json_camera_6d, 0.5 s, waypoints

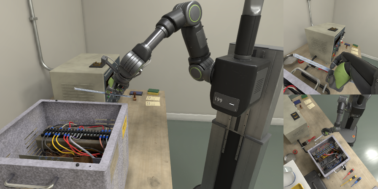R -148 -3 834, -56 80 24, 1 -28 96, 1, tips 18 37 98, 22 59 96, 6 50 65, -12 47 58, -25 45 53. Camera 673, 1 -92 -39
{"arm": {"position": [-0.148, -0.003, 0.834], "rotation": [-0.831, -0.535, -0.152, 0.007, -0.283, 0.959], "gripper": 0.001, "thumb": [0.018, 0.037, 0.098], "index": [0.022, 0.059, 0.096], "middle": [0.006, 0.050, 0.065], "ring": [-0.012, 0.047, 0.058], "little": [-0.025, 0.045, 0.053]}}

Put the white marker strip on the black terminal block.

{"arm": {"position": [-0.199, 0.002, 0.728], "rotation": [-0.809, -0.581, -0.094, 0.100, -0.293, 0.951], "gripper": 0.000, "thumb": [0.019, 0.041, 0.095], "index": [0.022, 0.057, 0.094], "middle": [0.006, 0.050, 0.065], "ring": [-0.012, 0.047, 0.058], "little": [-0.025, 0.045, 0.053]}}
